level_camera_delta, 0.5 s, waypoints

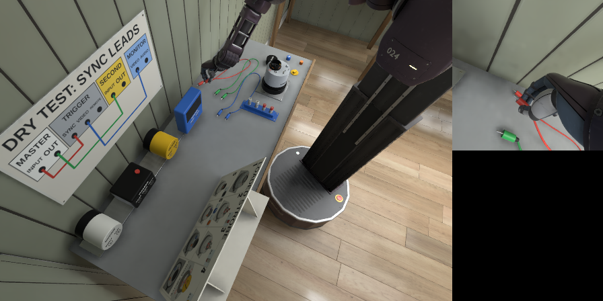R -42 798 812, -3 100 -2, -71 0 71, 7, tips 13 30 104, 19 50 105, 6 49 105, -8 33 49, -18 33 44. Base. Camera 1644, 4 87 49, 100 -5 0

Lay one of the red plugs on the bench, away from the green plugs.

R571469434500500500493t502520492i499491496m499489495r500501499l500501499 B500500500
